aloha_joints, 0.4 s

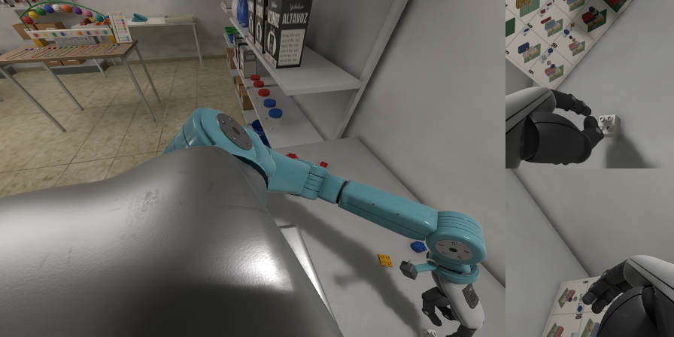R joints 91 77 -81 125 -111 61 -145, 469 -300 237, 0 0 -100, 96 29 0, 51, tips 15 14 124, 21 80 125, 4 79 125. L joints 52 19 -55 92 55 -71 -15, 485 14 77, -2 5 -100, -37 93 5, 0, tips 32 -70 104, 28 -110 122, 5 -38 71. Torso joints 291. Base. Head 78 49. Camera 91 77 584, 14 65 -75, 98 -21 0
[0.905, 0.332, -0.952, 1.612, 0.955, -1.236, -0.264, 0.00, 0.032, -0.070, 0.104, 0.028, -0.110, 0.122, 0.005, -0.038, 0.071, 1.580, 1.352, -1.418, 2.174, -1.935, 1.059, -2.527, 0.53, 0.015, 0.014, 0.124, 0.021, 0.080, 0.125, 0.004, 0.079, 0.125, 0.291, 0.000, 0.000, 0.000, 1.360, 0.849]

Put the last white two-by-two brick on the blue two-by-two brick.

[0.905, 0.332, -0.952, 1.612, 0.955, -1.236, -0.264, 1.00, 0.015, 0.012, 0.123, 0.024, -0.106, 0.124, 0.006, -0.100, 0.126, 1.579, 1.352, -1.418, 2.174, -1.935, 1.059, -2.527, 0.53, 0.015, 0.013, 0.124, 0.021, 0.080, 0.125, 0.004, 0.079, 0.125, 0.291, 0.000, 0.000, 0.000, 1.359, 0.849]
